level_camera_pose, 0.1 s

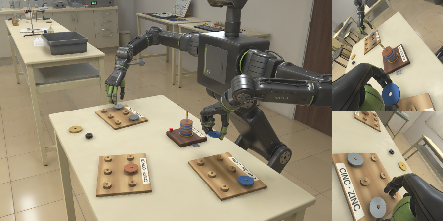R -226 547 1424, -2 100 -2, -39 -3 -92, 55, tips 15 11 124, 24 81 125, 6 82 125, -10 40 66, -22 39 60. L 169 500 985, -2 100 1, 63 2 -78, 41, tips 15 -18 125, 23 -73 126, 6 -74 125, -10 -42 60, -22 -40 54. Base. Camera 605, 0 39 92, 100 0 0
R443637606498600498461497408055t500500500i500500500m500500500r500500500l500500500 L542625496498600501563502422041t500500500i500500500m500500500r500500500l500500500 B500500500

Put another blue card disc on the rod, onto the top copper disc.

R443637606498600498461497408056t500499500l501501499 L536620507499600503549503413026t500498499i500503499m500502500r500501502l501500501
